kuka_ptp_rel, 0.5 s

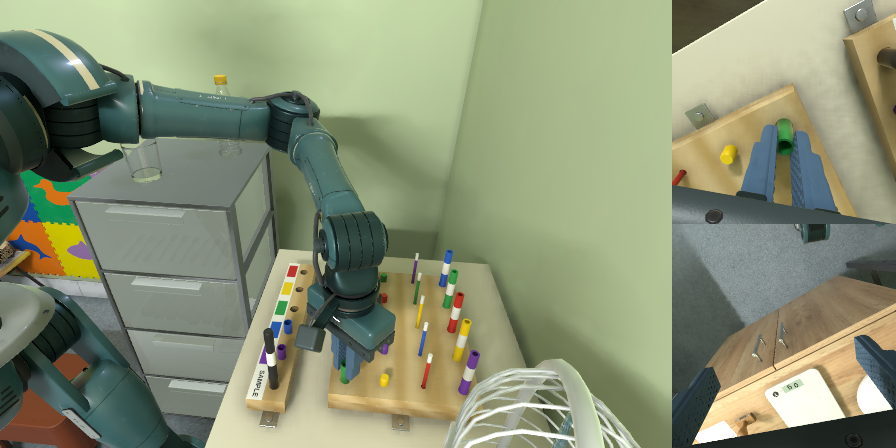R joints -7 118 34 124 128 -93 46, 306 -295 312, 0 0 -100, 0 100 0, 110. L joints 75 48 -87 101 -102 83 -60, 459 219 31, 0 -1 -100, -92 39 0, 12. Torso joints 394. Base. Camera 568 -106 483, -31 78 -54, 93 38 2

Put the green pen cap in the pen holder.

R: PTP_REL {A1 -0.08, A2 0.07, A3 0.03, A4 -0.07, A5 0.02, A6 0.03, A7 -0.03}
L: PTP_REL {A1 1.41, A2 15.08, A3 2.61, A4 16.09, A5 3.11, A6 3.03, A7 0.63}
L: GRIP(0.5)
